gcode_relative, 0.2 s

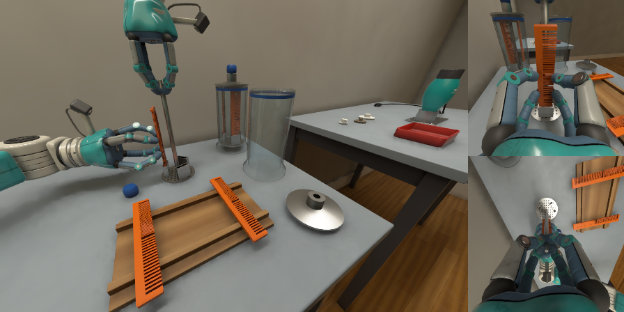R 527 3 205, 1 1 -100, -69 72 0, 4, tips 0 -7 123, 8 0 123, 0 10 123, -9 0 123. L 526 40 88, -2 -100 -1, -71 0 70, 31, tips 0 20 122, 24 0 122, 0 -24 122, -23 0 122. Base. Head -18 28. Camera 164 -28 231, 84 -27 -47, -31 -95 0

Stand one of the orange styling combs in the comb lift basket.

T1 G91 G1 X0.0 Y0.0 Z0.0 A0.0 B0.0 C0.0 S0.0
T2 G91 G1 X-0.1 Y0.5 Z0.2 A0.0 B0.0 C0.0 S16.1
T2 M100 (thumb) 0.0 1.0 0.5
T2 M100 (middle) 0.0 -0.9 0.5
T2 M100 (ring) -1.0 0.0 0.9
